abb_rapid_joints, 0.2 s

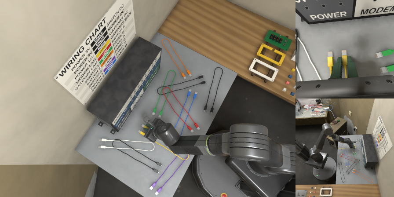R joints -39 48 95 -54 15 75, 581 320 777, 48 13 -87, 25 -97 0, 12. Torso joints 358. Base. Camera 436 434 1878, 23 -20 -95, -68 -73 -1
MoveAbsJ [-39.4,48.4,95.3,-53.8,14.7,74.9], vmax, fine, tool0;
g_MoveTo 11.7;
Set_torso [358.2];
Set_base [0.0,0.0,0.0];

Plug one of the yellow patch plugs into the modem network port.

MoveAbsJ [-39.6,47.9,95.0,-51.5,15.3,72.7], vmax, fine, tool0;
g_MoveTo 0.0;
Set_base [0.1,-0.1,0.0];
